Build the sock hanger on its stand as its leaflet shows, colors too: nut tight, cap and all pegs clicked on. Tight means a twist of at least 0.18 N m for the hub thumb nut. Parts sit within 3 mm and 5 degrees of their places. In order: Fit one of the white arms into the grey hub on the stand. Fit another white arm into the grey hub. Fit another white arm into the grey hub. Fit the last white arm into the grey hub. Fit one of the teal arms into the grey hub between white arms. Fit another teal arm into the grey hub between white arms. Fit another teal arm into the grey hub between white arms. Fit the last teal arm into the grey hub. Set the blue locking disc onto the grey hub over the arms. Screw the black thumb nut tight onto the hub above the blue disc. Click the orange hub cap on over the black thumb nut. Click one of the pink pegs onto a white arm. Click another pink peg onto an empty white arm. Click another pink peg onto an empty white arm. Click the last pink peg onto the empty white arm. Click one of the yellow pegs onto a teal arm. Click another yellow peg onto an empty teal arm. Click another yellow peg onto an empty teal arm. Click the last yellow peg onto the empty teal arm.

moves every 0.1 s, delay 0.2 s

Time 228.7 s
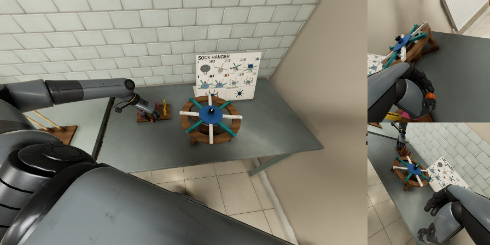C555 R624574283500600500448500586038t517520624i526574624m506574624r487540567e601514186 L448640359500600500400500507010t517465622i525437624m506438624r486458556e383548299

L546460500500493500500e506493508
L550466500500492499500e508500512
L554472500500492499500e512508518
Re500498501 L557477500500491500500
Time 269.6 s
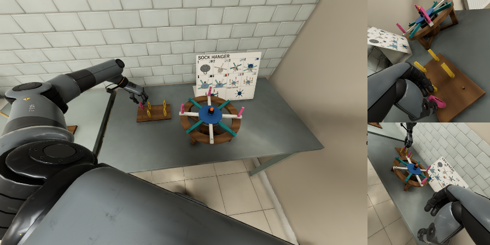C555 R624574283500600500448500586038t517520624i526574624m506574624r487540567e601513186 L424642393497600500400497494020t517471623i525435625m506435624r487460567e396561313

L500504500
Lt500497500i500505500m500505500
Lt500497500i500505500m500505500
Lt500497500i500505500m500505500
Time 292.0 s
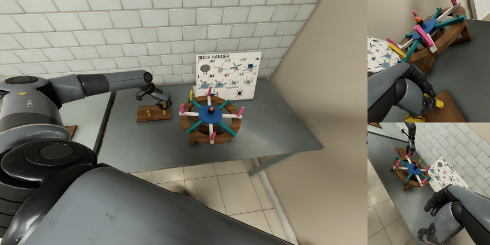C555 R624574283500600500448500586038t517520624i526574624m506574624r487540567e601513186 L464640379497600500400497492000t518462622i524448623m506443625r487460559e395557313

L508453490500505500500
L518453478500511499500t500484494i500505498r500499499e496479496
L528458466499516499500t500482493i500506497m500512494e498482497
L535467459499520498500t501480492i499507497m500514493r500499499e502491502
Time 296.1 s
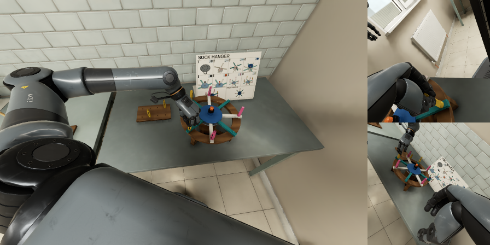C555 R624573283500600500448500586038t517520624i526574624m506574624r487540567e600513186 L500617335508600501422505562000t518461622i524450623m506442625r486457556e400554318

Lt500501500i500499500m500499500
Lt500501500i500499500m500499500
Lt500502500i500498500m500499500
Lt500502500i500498500m500498500
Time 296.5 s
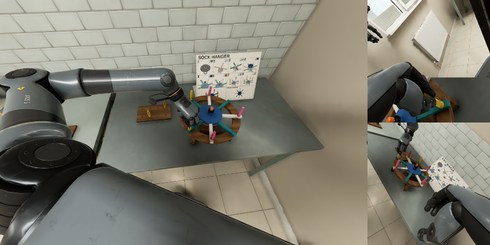C555 R624573283500600500448500586038t517520624i526574624m506574624r487540567e601513187 L499618335512599503422508562001t518463623i524448623m506441626r486457556e398554316

L499500500t500505500i501492500m500495499r500501502
Lt500508500i501488501m500493499r500501505
Lm500495499r500502506
Lt499504501m500498500r500502506
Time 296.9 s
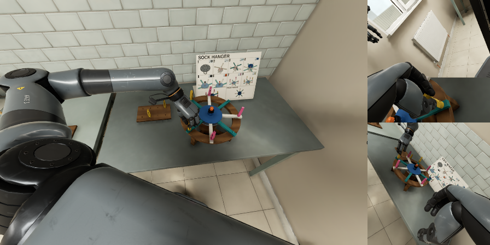C555 R624573283500600500448500586038t517520624i526574624m506574624r487540567e601513187 L499618335512599503422507562010t517466623i524443623m506437625r487458558e398554316

L500498500t499501501m500501500r500501505
L500489500
L498479502r500500502e498488499
L490476516500494501500e494483496
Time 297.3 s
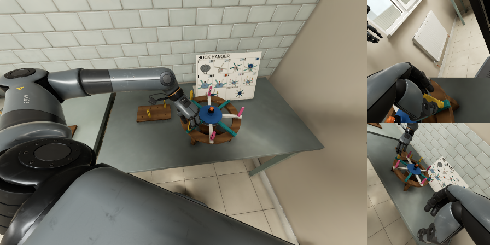C555 R624573283500600500448500586038t517520624i526574624m506574624r487540567e601513187 L499617335511599503422507562021t517472624i525435624m506434625r487460565e398554316

L481478533500488502500
L473487545499483502500
L468495554499481503500
L466502557499480504500
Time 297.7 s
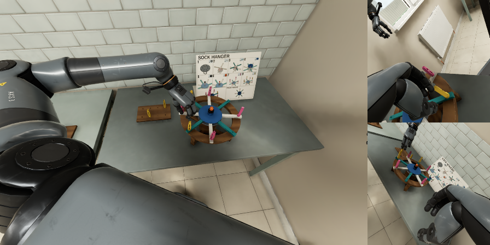C555 R624574283500600500448500586038t517520624i526574624m506574624r487540567e600513187 L493607345509599504415506552020t517472624i525435624m506434625r487460566e395548315

L466507557499479503500
L467512555498479503500e504502505
L468518554498480503500
L469525553499481503500
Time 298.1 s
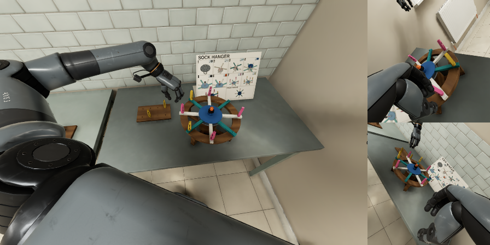C555 R624573283500600500448500586038t517520624i526574624m506574624r487540567e601513187 L478609369504600503403503524020t517472624i525435624m506434625r487460566e394547313

L471532549499483503500
L476539540499486503500
L483544530499489502500
L490541518500493501500
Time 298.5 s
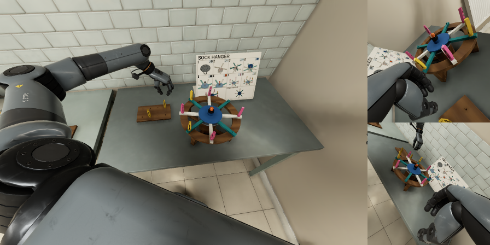C555 R624574283500600500448500586038t517520624i526574624m506574624r487540567e601513187 L465621391499600500400499497020t517472624i525435624m506434625r487460566e399552317

R500500499 L496532508
L499518502e505505502
hold
hold
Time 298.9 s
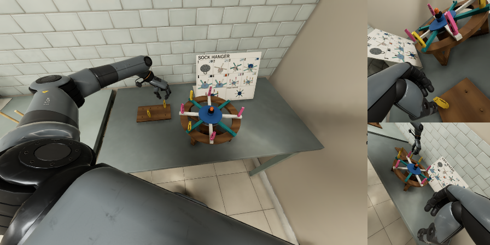C555 R624574283500600500448500586038t517520624i526574624m506574624r487540567e601513186 L461637397498600499401497488020t517472624i525435624m506434625r487460566e405561320

hold
L502504499501499500500
L504509499
L503512500
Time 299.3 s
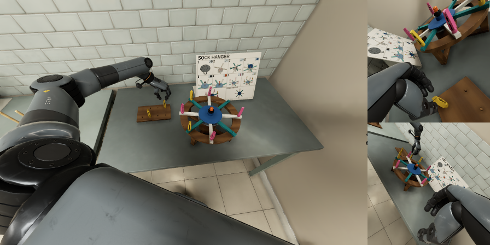C555 R624574283500600500448500586038t517520624i526574624m506574624r487540567e600513187 L461637398497600500401497488020t517472624i525435624m506434625r487460566e405561321

L501514500
L501512500500500501500
L501509500t500496500i500501501m500503500
L500506500500500500500t500494500i500503501m500505500
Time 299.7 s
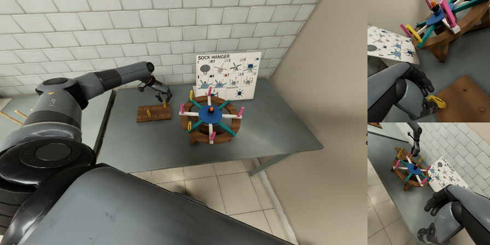C555 R624574283500600500448500586038t517520624i526574624m506574624r487540567e601513187 L462643397497600500401497487020t517472624i525435624m506434625r487460566e406564321

Lt500494500i500505500m500505500
L500501500t500495500i499507500m500505500
Lt500495500i499506500m500505500
Lt500499500i500501500m500506500
